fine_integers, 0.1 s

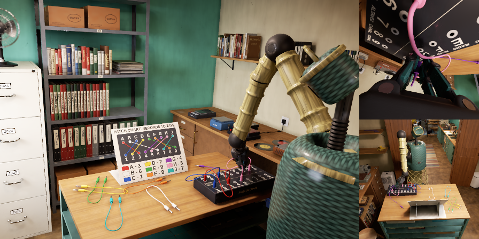R 584 -466 935, 14 -63 -77, 98 22 0, 12. Camera -149 907 1575, 64 -72 -26, -74 -67 5
58422,-46627,93543,15872,19806,-5814,1246

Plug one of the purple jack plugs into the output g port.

58328,-46634,93311,15875,19800,-5821,0
